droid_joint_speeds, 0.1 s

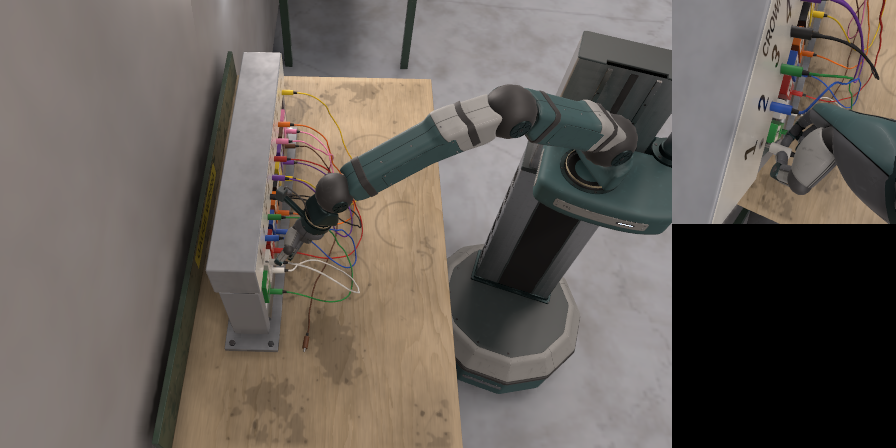R joints 52 52 63 38 135, 543 -592 257, 79 -32 -52, -59 -16 -79, 2, tips 17 34 106, 18 57 109, 7 45 62. Torso joints 703. Base. Camera 1050 -263 1340, -51 -19 -84, -36 93 0

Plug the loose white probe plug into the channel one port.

[0.00, 0.08, -0.14, 0.06, 0.00, 1.00, 0.000, 0.000, 0.000, 0.000, 0.000, 0.000, 0.000, 0.000, 0.000, 0.000, 0.000, 0.000, 0.00]
